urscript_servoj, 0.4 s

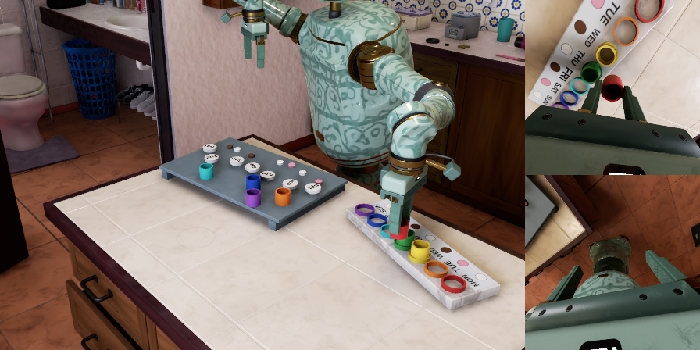R joints 137 33 -88 125 -92 110 -123, 354 -97 224, 0 0 -100, 0 -100 0, 110. L joints 89 89 -60 49 125 -125 -53, 344 758 104, 0 -1 -100, 83 55 0, 35. Torso joints 204. Base. Camera 931 1592 701, -30 -84 -44, -94 34 -1
servoj([2.3984, 0.5701, -1.5295, 2.1735, -1.5970, 1.9259, -2.1486]) # right
rq_move(0) # right
servoj([1.5464, 1.5458, -1.0495, 0.8569, 2.1789, -2.1836, -0.9238]) # left
rq_move(173) # left
set_torso([0.204])
set_base([0.000, 0.000, 0.0000])

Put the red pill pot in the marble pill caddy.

servoj([1.5542, 1.5258, -1.0362, 0.7950, 2.1354, -2.1759, -0.9770]) # left
rq_move(178) # left
